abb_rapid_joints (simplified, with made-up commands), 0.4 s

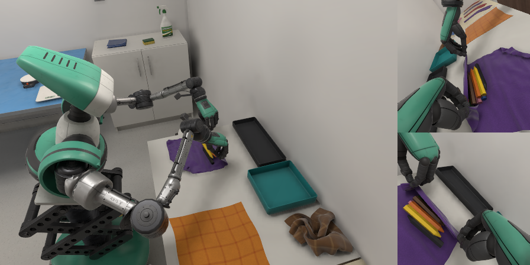R joints 95 46 -62 109 59 -81 42, 608 -117 78, 0 0 -100, 96 26 0, 0, tips 15 50 120, 21 55 125, 4 54 125, -12 51 121, -27 53 109. L joints 82 31 -42 87 81 -83 -29, 621 73 64, 2 -5 -100, -31 95 -6, 0, tips 14 -45 122, 20 -56 126, 4 -54 125, -13 -49 122, -27 -52 109. Torso joints 88. Base. Camera 399 -846 802, 15 77 -63, 97 -24 -5
T_ROB_R: MoveAbsJ [94.8,45.7,-62.2,108.9,59.2,-81.5,41.9], v10, fine, tool0;
T_ROB_R: g_MoveTo 0.0;
T_ROB_R: Set_thumb [15.2,50.1,119.6];
T_ROB_R: Set_index [21.3,55.1,125.1];
T_ROB_R: Set_middle [3.9,53.7,124.5];
T_ROB_R: Set_ring [-12.3,50.5,121.5];
T_ROB_R: Set_little [-27.2,52.5,109.3];
T_ROB_L: MoveAbsJ [82.2,30.6,-42.2,87.3,81.2,-82.8,-29.2], v10, fine, tool0;
T_ROB_L: g_MoveTo 0.0;
T_ROB_L: Set_thumb [14.5,-44.9,121.7];
T_ROB_L: Set_index [19.6,-56.4,125.7];
T_ROB_L: Set_middle [4.3,-54.0,124.9];
T_ROB_L: Set_ring [-12.8,-49.2,121.5];
T_ROB_L: Set_little [-27.2,-51.8,109.5];
Set_torso [87.5];
Set_base [0.0,0.0,0.0];

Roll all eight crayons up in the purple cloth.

T_ROB_R: MoveAbsJ [92.6,48.5,-62.2,114.1,58.2,-81.3,44.5], v80, fine, tool0;
T_ROB_R: Set_thumb [18.3,63.9,112.5];
T_ROB_R: Set_index [20.1,41.1,119.0];
T_ROB_R: Set_middle [4.8,49.1,121.6];
T_ROB_R: Set_little [-27.1,52.5,109.3];
T_ROB_L: MoveAbsJ [79.2,32.9,-41.8,92.8,80.9,-82.0,-26.9], v60, fine, tool0;
T_ROB_L: Set_thumb [18.6,-64.3,112.3];
T_ROB_L: Set_index [19.5,-40.4,119.3];
T_ROB_L: Set_middle [4.3,-47.6,121.4];
T_ROB_L: Set_little [-27.0,-51.7,109.5];
